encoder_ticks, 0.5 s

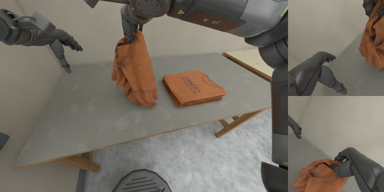R joints 130 25 -86 101 -116 78 -109, 555 -10 347, 41 7 -91, 90 15 41, 1, tips 16 46 121, 20 63 125, 4 60 124, -13 55 120, -28 60 109. L joints 102 53 -58 111 65 -83 44, 553 211 287, 29 -6 -96, -94 17 -30, 96, tips 15 12 123, 21 -106 124, 4 -106 125, -13 -107 122, -28 -104 102. Torso joints 187. Base. Head -8 38. Camera 158 -11 468, 67 -10 -73, -13 -99 2
3531,2333,1068,3201,727,2937,812,1,16,46,121,20,63,125,4,60,124,-13,55,120,-28,60,109,3213,2646,1390,3307,2790,1098,2543,96,15,12,123,21,-106,124,4,-106,125,-13,-107,122,-28,-104,102,187,0,0,2048,1962,2481

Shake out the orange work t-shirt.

3514,2330,1058,3226,734,2959,846,0,18,64,112,20,48,120,4,54,122,-12,55,120,-28,59,109,3212,2646,1391,3308,2791,1100,2543,96,15,12,123,21,-106,124,4,-106,125,-13,-107,122,-28,-104,102,187,0,0,2048,1962,2481
